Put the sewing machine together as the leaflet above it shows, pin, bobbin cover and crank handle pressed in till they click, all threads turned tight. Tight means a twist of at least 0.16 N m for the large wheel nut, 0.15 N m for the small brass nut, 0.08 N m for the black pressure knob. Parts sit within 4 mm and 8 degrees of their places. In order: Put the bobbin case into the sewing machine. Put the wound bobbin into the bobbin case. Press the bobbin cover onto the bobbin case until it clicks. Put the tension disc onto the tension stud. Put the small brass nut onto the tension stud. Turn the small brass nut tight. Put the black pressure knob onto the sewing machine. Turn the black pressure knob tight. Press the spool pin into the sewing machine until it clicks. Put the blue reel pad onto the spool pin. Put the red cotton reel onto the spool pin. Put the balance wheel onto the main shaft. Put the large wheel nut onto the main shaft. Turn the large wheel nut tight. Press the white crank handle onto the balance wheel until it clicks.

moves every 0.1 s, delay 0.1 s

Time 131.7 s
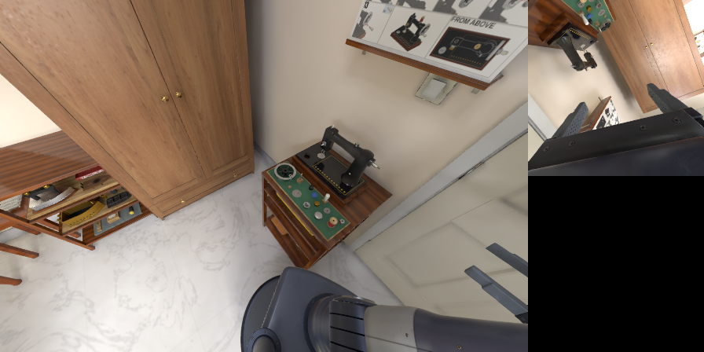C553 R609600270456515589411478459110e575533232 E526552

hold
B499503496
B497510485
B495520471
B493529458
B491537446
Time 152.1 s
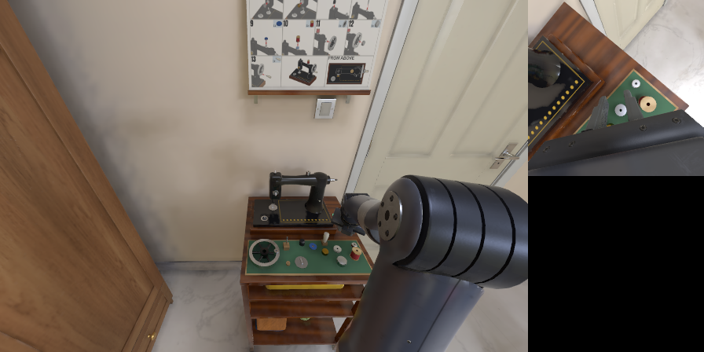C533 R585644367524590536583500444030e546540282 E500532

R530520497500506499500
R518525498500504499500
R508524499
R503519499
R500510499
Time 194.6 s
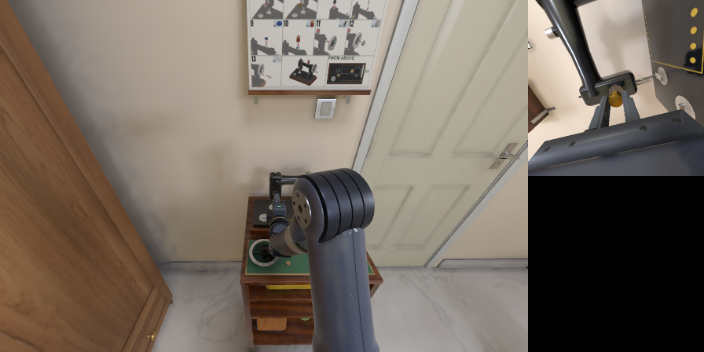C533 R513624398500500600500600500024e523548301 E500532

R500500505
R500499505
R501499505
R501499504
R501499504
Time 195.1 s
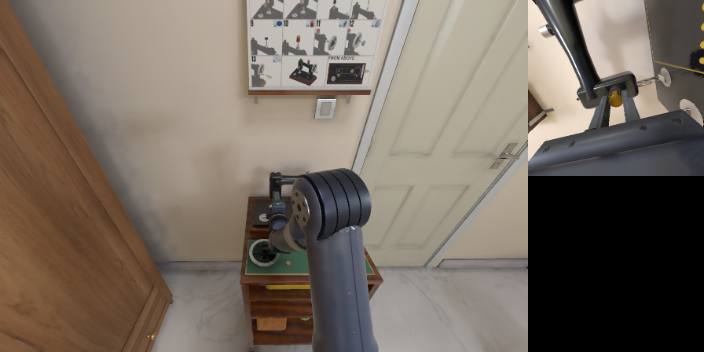C533 R513624400500500600500600500024e523549302 E500532

R500499504
hold
hold
R501499501500500521504
R501499501500500541500
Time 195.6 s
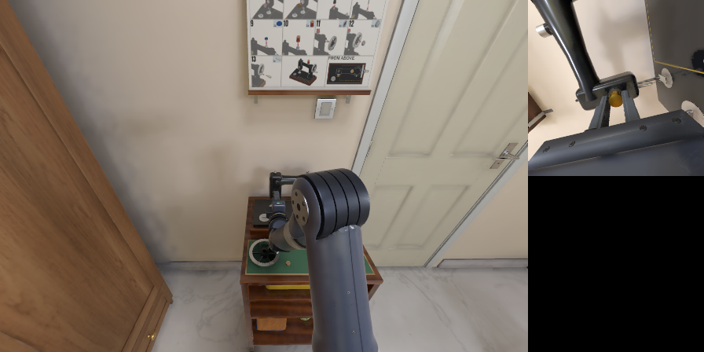C533 R512624401500500600488599500024e523549303 E500532

R501499501500500549500
R500499501500500550500
R501499501500500550500
R501499501499500550500
R501499501499500550500
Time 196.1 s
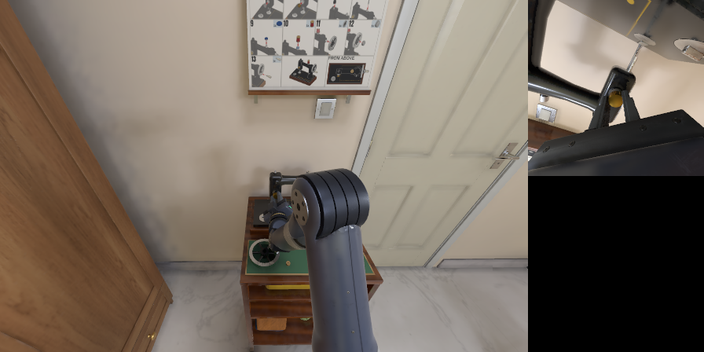C533 R513624402500500600414551500024e523549303 E500532

R501499501500500546500
R501499501500500530500
R501499501500500511500
hold
hold
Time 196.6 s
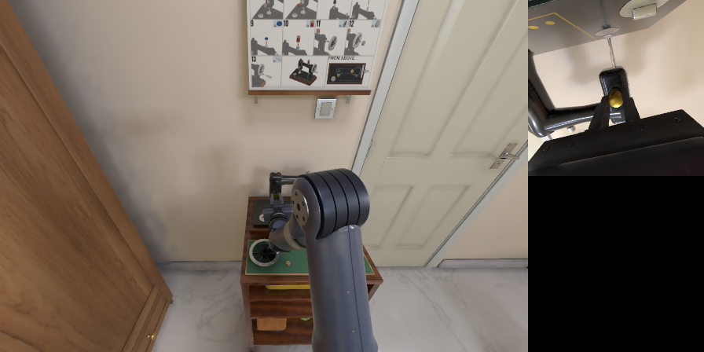C533 R513624402500500600400509500024e523549303 E500532

hold
R501499500
hold
hold
hold
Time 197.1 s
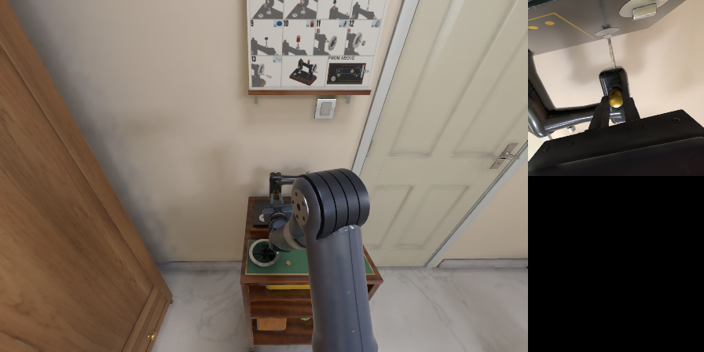C533 R513624401500500600400509500024e523549303 E500532

hold
hold
hold
hold
R501499499500500500510
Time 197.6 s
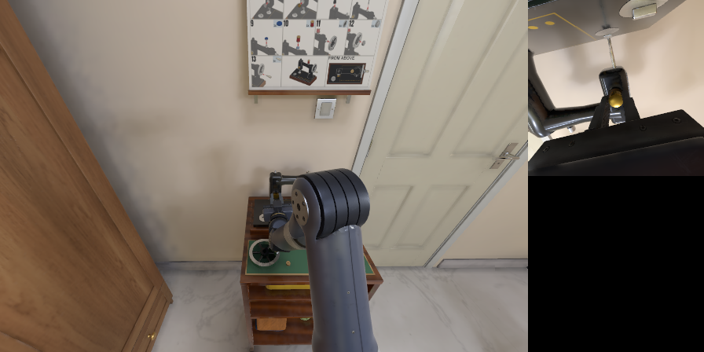C533 R513624401500500600400509500024e523549303 E500532

R501499499500500500509
hold
R500500500
R500500500500500498500
R500500499501500479500
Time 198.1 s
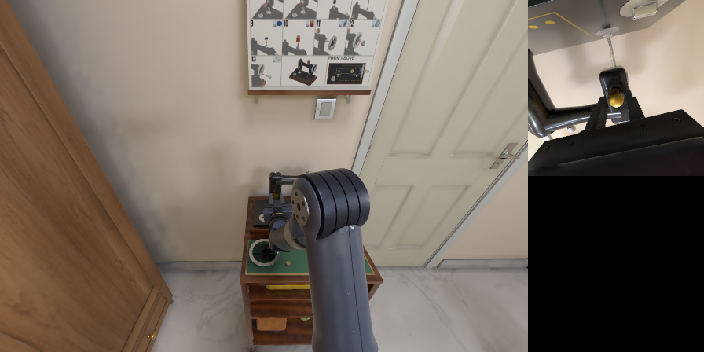C533 R513624402500500600401510500033e523549303 E500532

R501499499501500457500
R501500499501500446500
R501499499501500443500
R500500499501500444500
R500499499501500444500
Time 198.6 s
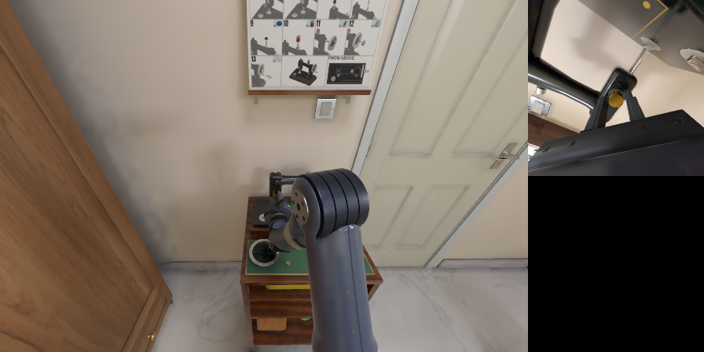C533 R513624401500500600450587500033e523550303 E500532

R501499500501501443500
R501499500501501443500
R500500499500500443500
R500499499500500443500
R501499499501500444500
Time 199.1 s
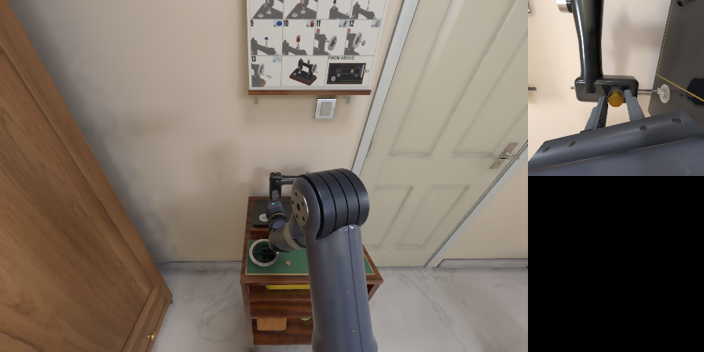C533 R512624401500500600552585500033e523549303 E500532

R501499500501500444500
R501500499501500443500
R501499499501500444500
R501500499501501443500
R500499500501501447486
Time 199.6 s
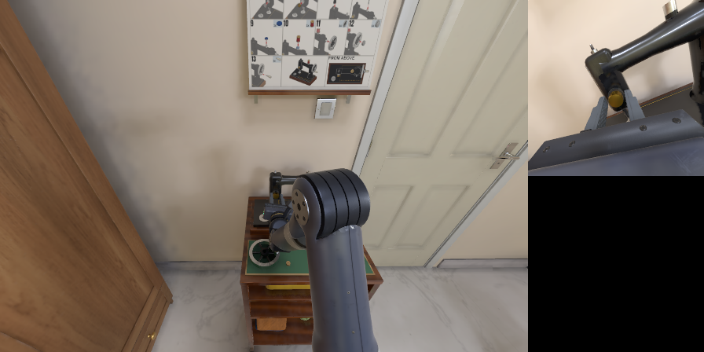C533 R513624401500500600600496500033e523550303 E500532

R500499500500500465500
R501499499500500487500
hold
R501499499500500503500
R501499500500500522493
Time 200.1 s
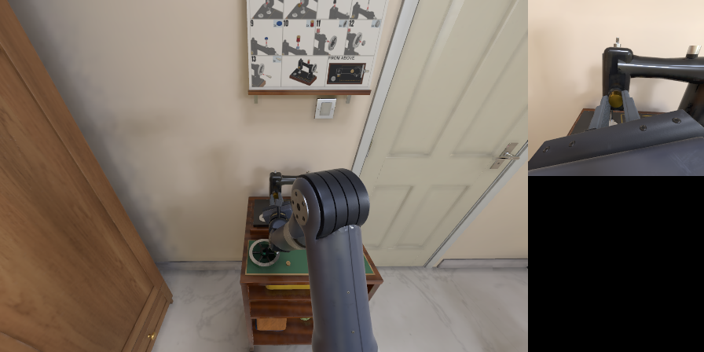C533 R513624401500500600594467500024e523549303 E500532

R501499500500500544504
R501499501499500554500
R501499501499500557500
R501499501500500556500
R501499501500500556500
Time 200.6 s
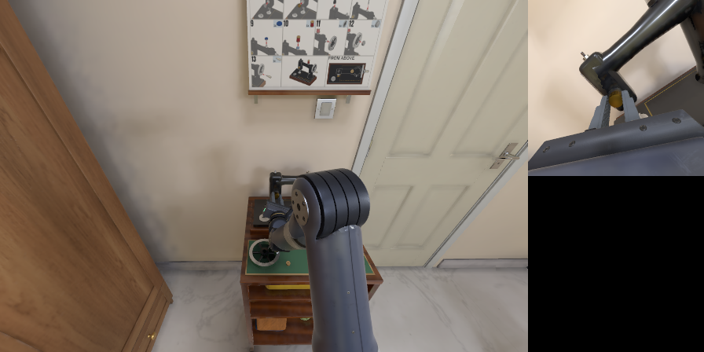C533 R513624402500500600582557500024e523549303 E500532

R501499501500500556500
R501499501500500557500
R501499501499499557500
R501499500499499557500
R501499500500500557500
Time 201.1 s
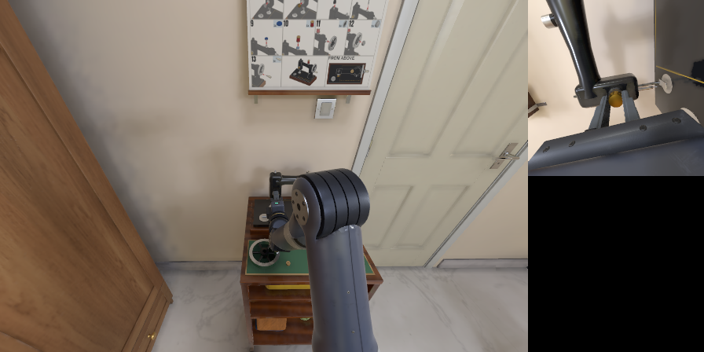C533 R513624402499500600490599500024e523549303 E500532

R501499500499500556500
R501499501499500557500
R501499501499500556500
R501499500499500557500
R501499500499500554500
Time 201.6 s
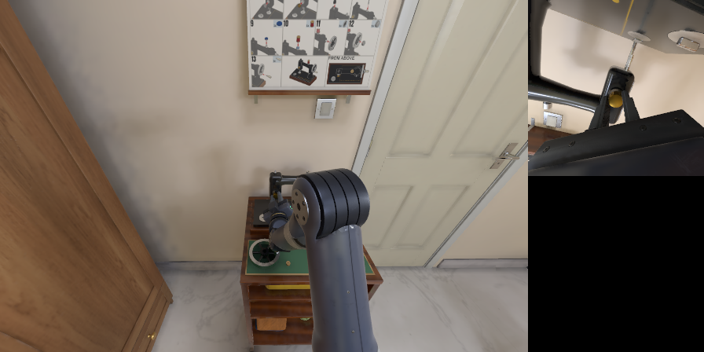C533 R513624402500500600408539499024e523549303 E500532

R501499500500500535500
hold
R501499500500500502500
hold
hold
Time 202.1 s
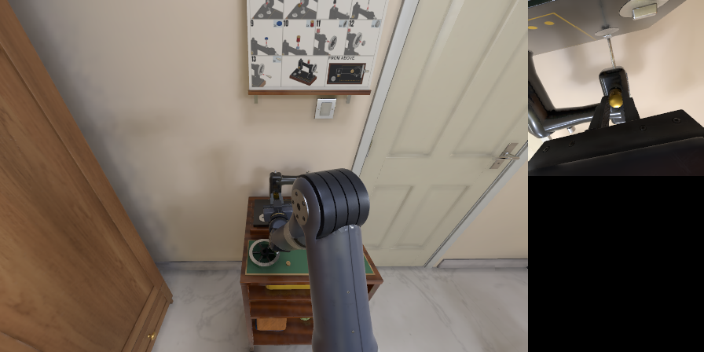C533 R513624402500500600400509500024e523550303 E500532

R501499500500500500510
R501499500500500500509
hold
hold
R500500499500500491500
